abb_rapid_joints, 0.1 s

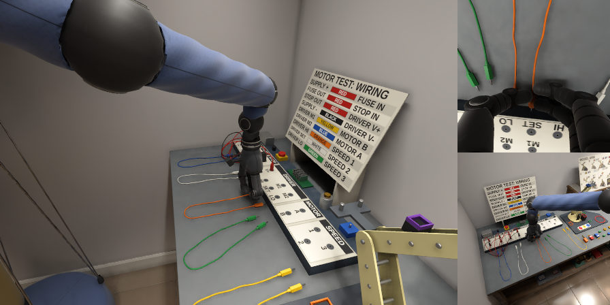R joints 65 29 -87 64 -73 -20 40, 866 -264 23, 1 -7 -100, 14 99 -7, 1, tips 0 -14 159, 15 8 160, -15 11 161. Torso joints 934. Base. Camera 543 -840 538, 34 81 -47, 92 -39 0
MoveAbsJ [64.6,29.1,-86.8,64.0,-72.9,-19.6,40.4], vmax, fine, tool0;
g_MoveTo 0.8;
Set_thumb [0.0,-14.0,159.4];
Set_index [15.2,7.7,160.3];
Set_middle [-15.2,10.8,161.2];
Set_torso [933.9];
Set_base [0.0,0.0,0.0];

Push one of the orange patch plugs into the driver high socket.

MoveAbsJ [65.2,31.1,-85.8,69.8,-74.5,-20.2,45.2], vmax, fine, tool0;
g_MoveTo 0.1;
Set_thumb [0.0,2.7,148.5];
Set_index [15.2,-4.7,152.6];
Set_middle [-15.2,-4.8,152.4];
